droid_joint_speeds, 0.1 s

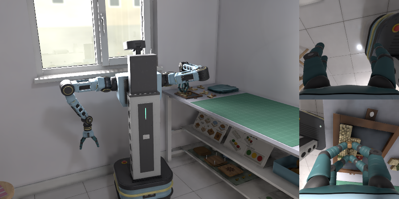R joints 72 125 -63 133 -74 92 -100, 245 -445 793, 0 0 -100, 35 -94 0, 7, tips 19 -10 131, 19 13 131, -19 7 130, -19 -5 131. L joints 55 104 -134 127 -156 32 -30, 101 394 458, 0 0 -100, 0 -100 0, 112, tips 19 66 131, 19 -66 131, -19 -66 131, -19 66 131. Torso joints 453. Base. Camera -1837 407 1365, 93 -24 -28, -26 -97 -2

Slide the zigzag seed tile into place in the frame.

[-0.03, -0.04, -0.04, 0.03, -0.04, -0.06, 0.05, 1.00, 0.000, 0.000, 0.000, 0.000, 0.000, 0.000, 0.000, 0.000, 0.000, 0.000, 0.000, 0.000, 0.00, 0.00, 0.00, 0.00, 0.00, 0.00, 0.00, 0.00, 0.000, 0.000, 0.000, 0.000, 0.000, 0.000, 0.000, 0.000, 0.000, 0.000, 0.000, 0.000, 0.000, 0.000, 0.000, 0.00]
